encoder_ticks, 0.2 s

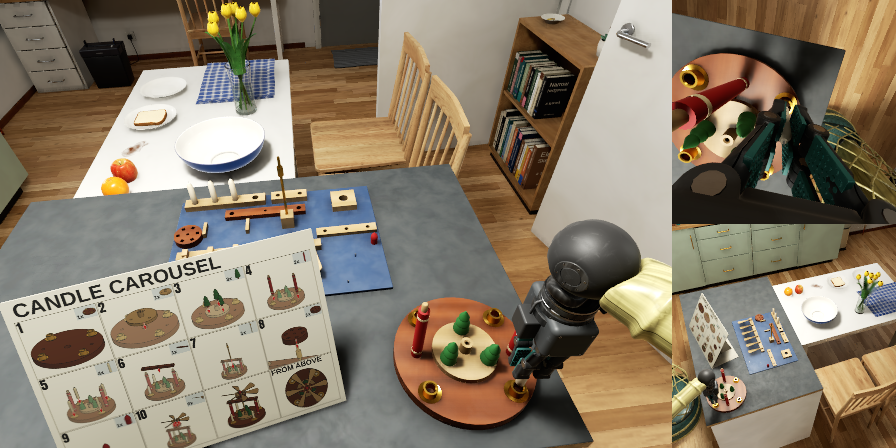R joints 139 105 36 132 78 93 -53, 446 -504 114, 0 1 -100, -100 8 0, 8. Torso joints 742. Base. Camera 158 -214 698, 73 -3 -69, -8 -100 -4
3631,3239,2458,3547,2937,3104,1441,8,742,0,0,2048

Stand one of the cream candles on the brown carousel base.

3628,3241,2454,3546,2931,3099,1439,7,742,0,0,2048
